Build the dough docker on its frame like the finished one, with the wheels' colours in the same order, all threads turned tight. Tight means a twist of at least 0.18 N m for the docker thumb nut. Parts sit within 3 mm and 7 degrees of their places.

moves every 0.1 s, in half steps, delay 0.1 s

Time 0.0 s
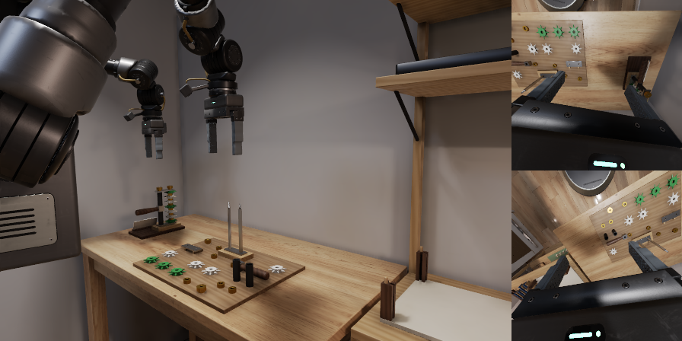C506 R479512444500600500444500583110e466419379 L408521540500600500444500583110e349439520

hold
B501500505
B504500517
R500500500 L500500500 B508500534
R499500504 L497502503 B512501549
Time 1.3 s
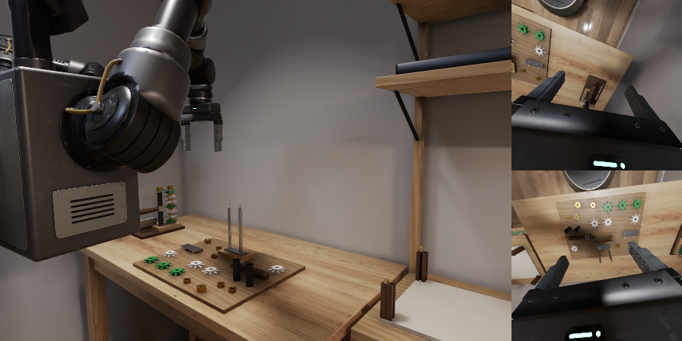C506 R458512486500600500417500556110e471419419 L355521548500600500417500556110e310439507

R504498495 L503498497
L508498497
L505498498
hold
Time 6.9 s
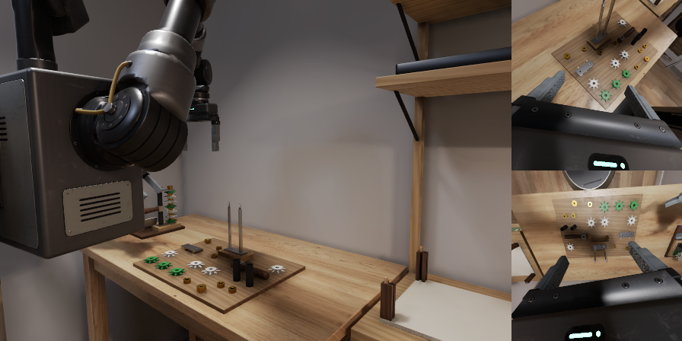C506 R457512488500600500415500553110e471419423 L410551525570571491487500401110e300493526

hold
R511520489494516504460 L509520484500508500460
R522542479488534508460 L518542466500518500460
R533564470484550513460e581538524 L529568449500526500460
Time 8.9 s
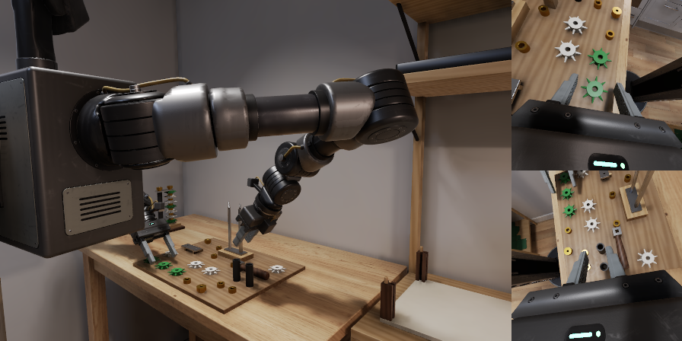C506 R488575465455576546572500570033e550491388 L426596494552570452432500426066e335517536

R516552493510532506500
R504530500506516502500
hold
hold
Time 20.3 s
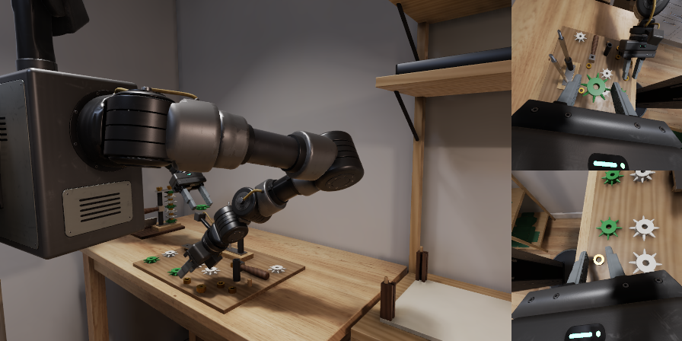C506 R447596469437571533546500589032e538516419 L456557511552571452432500427055e358493538

L589464542
L569498532
L543522522
L520526510
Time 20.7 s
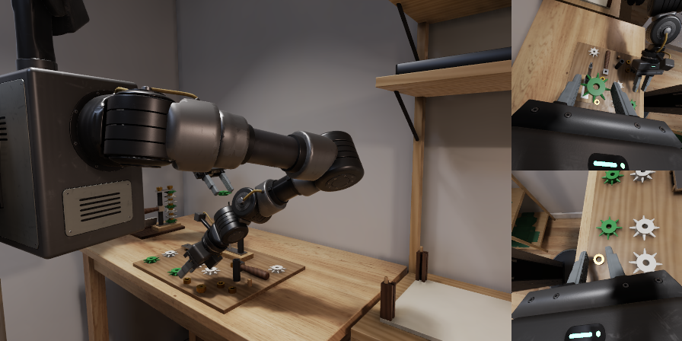C506 R447596469437571533546500589032e538516419 L473549519552571452433500426055e374488534

L507516505
hold
hold
hold
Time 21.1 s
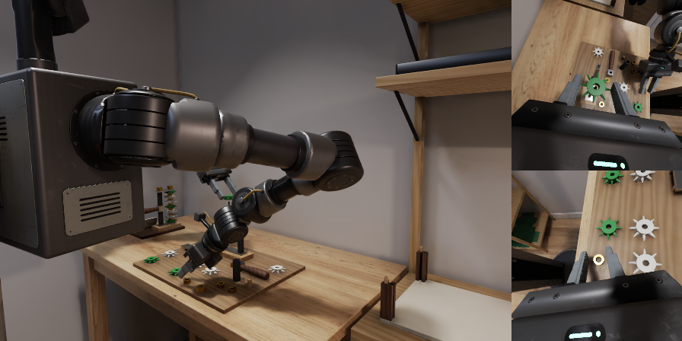C506 R447596469437571533546500589032e538516419 L476553520552571452433500426055e378490533

hold
hold
L501502498
L501506496
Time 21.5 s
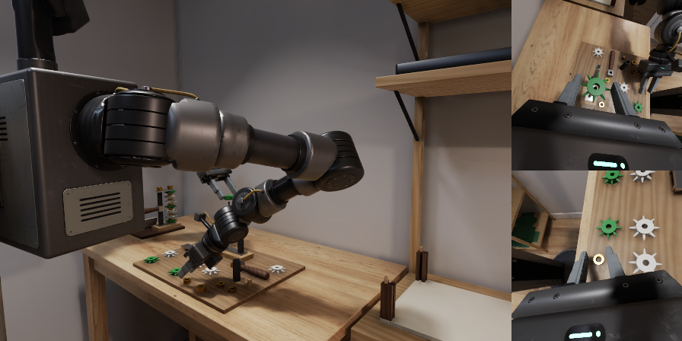C506 R447596469437571533546500589032e538516418 L476553520552571452433500426055e378490533

L501516496
L501526498
L500532500
L498534499
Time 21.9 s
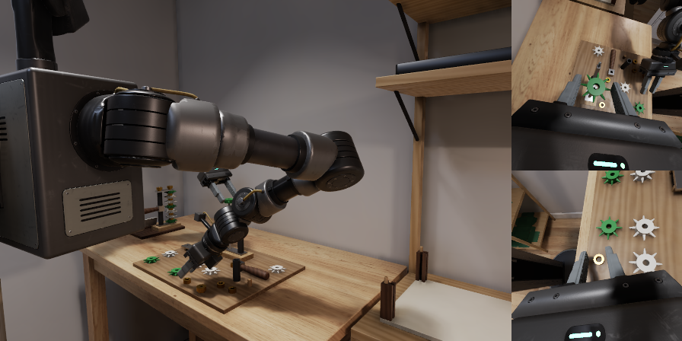C506 R447596469437571533546500589032e538516418 L476556520552571453433500426055e378492533

L498548499
L501568498
L500596500
L502610501
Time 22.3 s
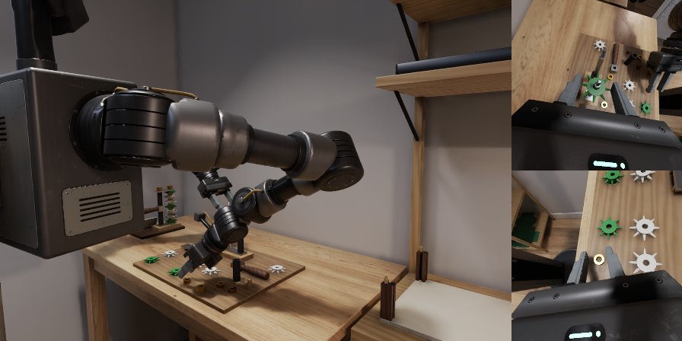C506 R447596469437571533546500589032e538516418 L476567520552571452433500426055e379498532

L500616500
L500608500
L498586499
L498560499500500500510
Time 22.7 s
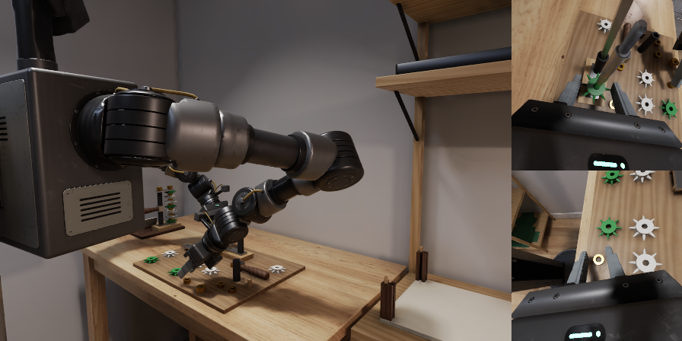C506 R447596469437571533546500589032e538516419 L476590520552571452433500426055e383511530

L500530500500500500508
L500510500
hold
hold
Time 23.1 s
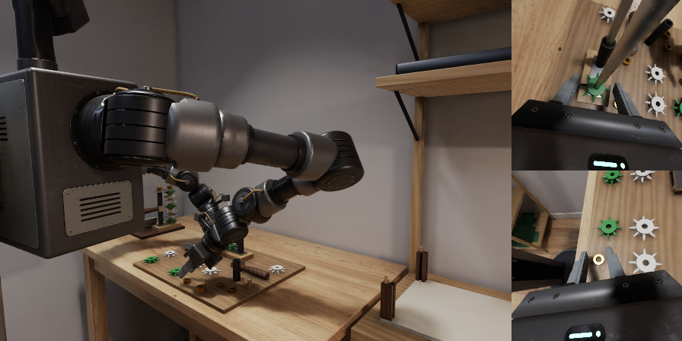C506 R447596469437571533546500589032e538516419 L476595520552570452433500426063e385517528

hold
R500510500 L481486514500496500500
R500518500 L460476525500492500500
R498522499 L436474530500480500500
R497516501 L422480516500468500504
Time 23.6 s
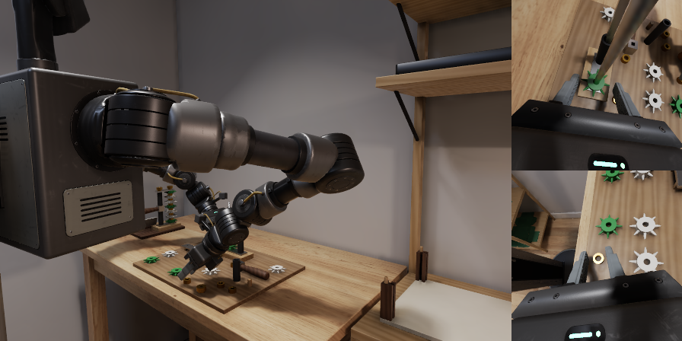C506 R448598469437571533546500589032e538517418 L473593522554571454435500424063e380515531

R498512499 L413488506500460500500
R500508500500500500480 L412494493501460498500
L413500486500460500500
L413500486500460500500
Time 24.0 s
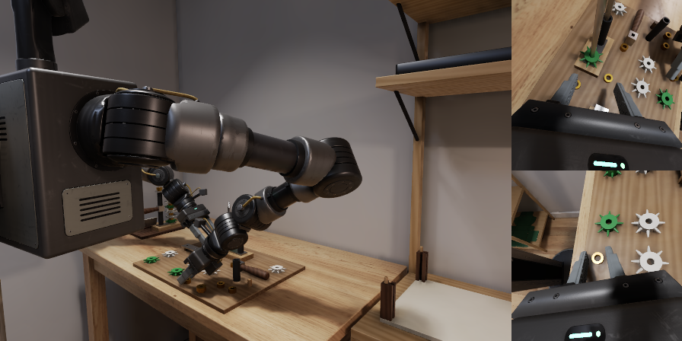C506 R447600469437571533546500589032e537519418 L457591524563571468455500411067e355515537

R500500500 L415500487498462499500
L410500488500462500500
L412504488500460500500
R500500500500500500493 L416510490500462500500
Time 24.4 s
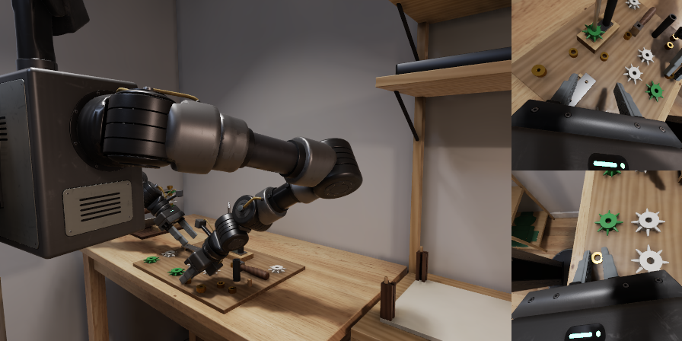C506 R447601469437571533546500589019e537520418 L439590522570571487481500402067e333518536

L437526492498470499500
R500496500 L461536495500478500500
R504474506500508500500 L484528498
R509446515500520500500
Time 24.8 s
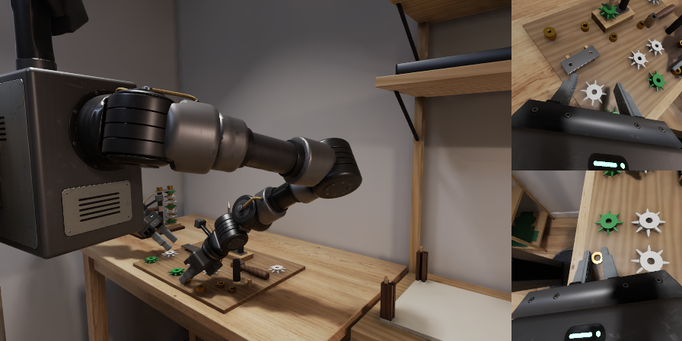C506 R447601469437571533546500589019e537519418 L426595520571570502503500400067e319522532

R516420530500540500500e512450496 L502500501500500500500
R521404545500556500500e506440507
R525398560500566500500e497428525
R531400567500568500500e478410543
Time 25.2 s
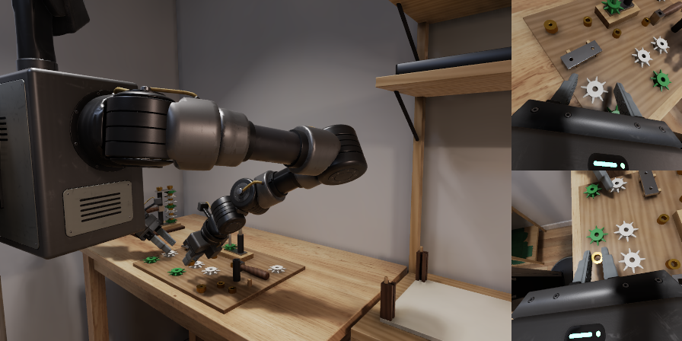C506 R450587475447571547566500575019e539511418 L425596520571571503505500400067e318523531

R537406575500570500500e460388568
R540412578500570500500e434364583
R542418584501570498500
R546424585499568497500
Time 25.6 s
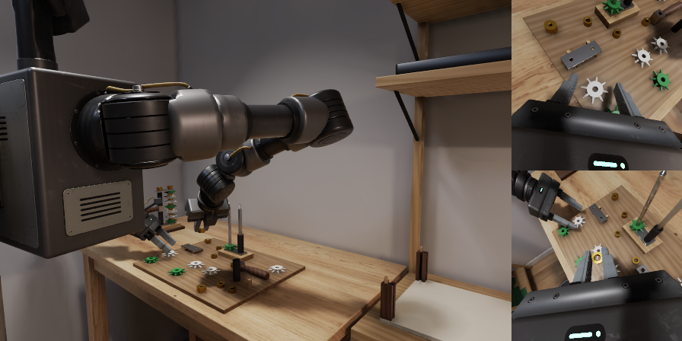C506 R457568489473570566593501537019e533490429 L425596520571571503504500400067e319523531

R548428590499570497500
R551438592499570497500
R554452595501572498500
R554470591500566500500e394468550
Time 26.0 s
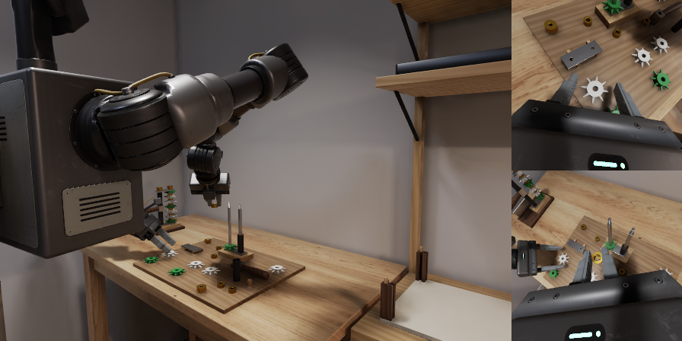C506 R466553506506571570600500491019e510464444 L425596520571571503504500400067e319523531

R543496571500552500500
R529516546498532499500
R514522523498516499500
R509514510500508500500
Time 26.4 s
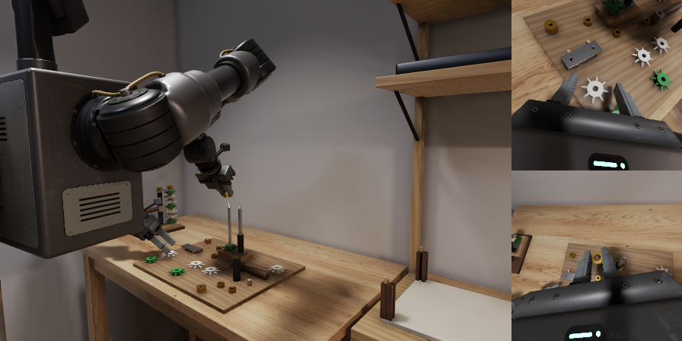C506 R474551521530571564590500457019e494462452 L425596520571571503504500400067e319523531

hold
hold
hold
hold
